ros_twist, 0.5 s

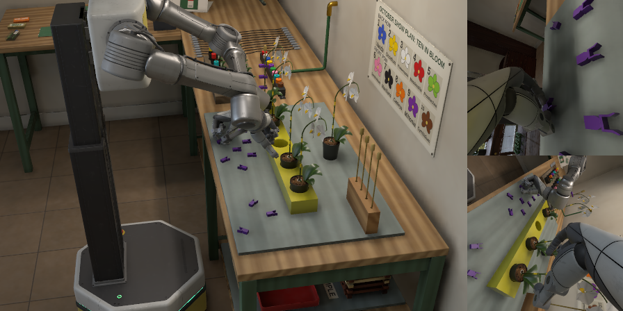R 460 -477 239, 50 -5 -86, 9 100 0, 38, tips 13 13 128, 16 89 130, 7 47 81, -11 44 71. L 353 -58 18, -39 -26 -88, 57 -82 -1, 2, tips 18 -40 121, 21 -67 122, 7 -49 67, -11 -46 60. Base. Camera 133 -1901 1163, 12 83 -54, 99 -16 -2

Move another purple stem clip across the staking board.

right_twist: {linear: {x: 0.000, y: 0.000, z: 0.000}, angular: {x: 0.00, y: 0.00, z: 0.00}}
right_gripper: {position: 0.062}
right_thumb: {thumb_x: -0.004, thumb_y: -0.025, thumb_z: 0.005}
right_index: {index_x: -0.001, index_y: 0.028, index_z: 0.007}
right_middle: {middle_x: 0.000, middle_y: 0.000, middle_z: 0.000}
right_ring: {ring_x: 0.000, ring_y: 0.000, ring_z: 0.000}
left_twist: {linear: {x: 0.000, y: 0.000, z: 0.000}, angular: {x: 0.00, y: 0.00, z: 0.00}}
left_gripper: {position: 0.018}
left_thumb: {thumb_x: -0.003, thumb_y: 0.019, thumb_z: 0.002}
left_index: {index_x: -0.011, index_y: -0.023, index_z: 0.001}
left_middle: {middle_x: 0.000, middle_y: 0.003, middle_z: 0.021}
left_ring: {ring_x: 0.000, ring_y: 0.006, ring_z: 0.019}
cmd_vel: {linear: {x: 0.000, y: 0.000}, angular: {z: 0.000}}
